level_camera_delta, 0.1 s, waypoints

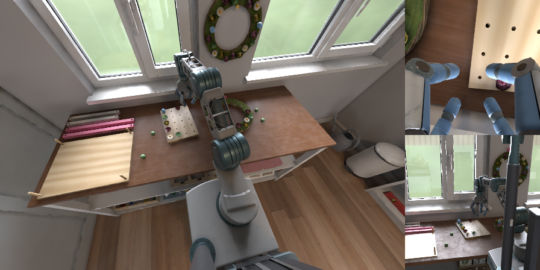R -103 611 704, 0 100 0, -94 0 33, 61, tips 0 -40 157, 40 0 158, 0 40 157, -41 0 157. Base. Camera 1490, 0 82 57, 100 0 0

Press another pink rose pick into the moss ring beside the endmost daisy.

R439509494500511500499t500501500i501500499m500500499r500500500 B500500500
